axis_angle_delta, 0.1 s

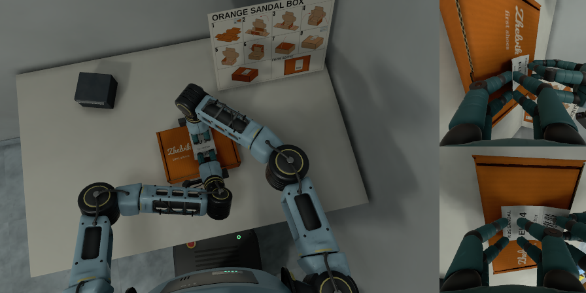R 529 -7 124, -14 -2 -99, -98 -13 14, 12, tips 19 -14 131, 19 14 131, -19 14 131, -19 -14 131. L 447 -19 127, 73 10 -68, 67 9 74, 0, tips 19 5 131, 19 -6 131, -19 -6 130, -19 6 130. Base. Camera 251 -38 1118, 22 -3 -98, -13 -99 0

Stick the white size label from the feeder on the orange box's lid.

right position: -0.1 -0.1 -1.7; rotation: 0.96 -0.17 0.20 0.3; gripper: 1.2; thumb: 0.0 0.0 0.0; index: 0.0 0.0 0.0; middle: 0.0 0.0 0.0; ring: 0.0 0.0 0.0
left position: -0.2 -0.1 -0.2; rotation: -0.07 1.00 0.03 2.4; thumb: 0.0 -1.2 -0.6; index: 0.0 1.9 -1.1; middle: 0.0 1.5 -0.8; ring: 0.0 -1.6 -0.9
base: 0.0 0.0 0.0
